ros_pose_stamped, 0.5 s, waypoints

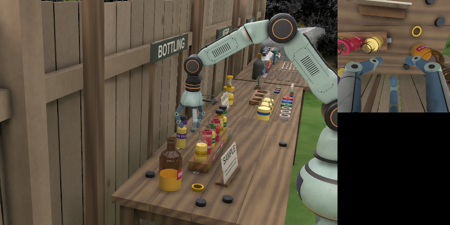R 532 55 214, 0 0 -100, 50 87 0, 58, tips 0 -37 147, 32 18 146, -32 18 146. Base. Camera 117 1536 743, 31 -90 -30, -94 -34 4
pose: {position: {x: 0.5323, y: 0.0551, z: 0.2143}, orientation: {x: -0.258, y: -0.966, z: 0.002, w: 0.001}}
gripper: {position: 0.0575}
thumb: {thumb_x: 0.0000, thumb_y: -0.0365, thumb_z: 0.1469}
index: {index_x: 0.0318, index_y: 0.0185, index_z: 0.1465}
middle: {middle_x: -0.0320, middle_y: 0.0184, middle_z: 0.1464}
base: {forward: 0.0000, left: 0.0000, turn_left: 0.000}

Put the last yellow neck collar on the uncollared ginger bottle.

pose: {position: {x: 0.5321, y: 0.0545, z: 0.2144}, orientation: {x: -0.258, y: -0.966, z: 0.002, w: 0.001}}
gripper: {position: 0.0576}
index: {index_x: 0.0317, index_y: 0.0180, index_z: 0.1465}
middle: {middle_x: -0.0325, middle_y: 0.0189, middle_z: 0.1464}
base: {forward: 0.0000, left: 0.0075, turn_left: 0.000}
